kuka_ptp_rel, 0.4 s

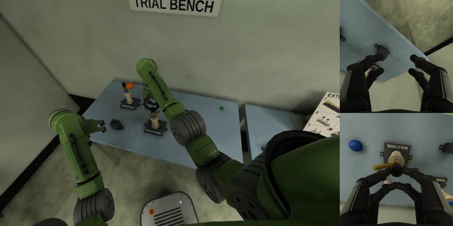R joints -16 24 69 16 52 -137 -1, 601 -52 1023, 1 0 -100, 37 93 0, 18, tips 19 -16 145, 18 18 146, -18 4 141, -18 -4 141. L joints 10 -14 55 90 49 -132 -41, 534 276 1000, 42 7 -91, -17 99 0, 59, tips 18 38 147, 18 -37 147, -18 -38 147, -18 38 146. Torso joints 741. Base. Head -15 52. Camera 108 -19 1581, 59 -16 -79, -26 -97 0

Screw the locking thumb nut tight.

R: PTP_REL {A1 0.75, A2 -3.57, A3 3.94, A4 0.06, A5 1.30, A6 -1.36, A7 44.89}
R: GRIP(3.0)
L: PTP_REL {A1 -0.03, A2 0.39, A3 -0.40, A4 0.20, A5 0.24, A6 -0.38, A7 0.28}
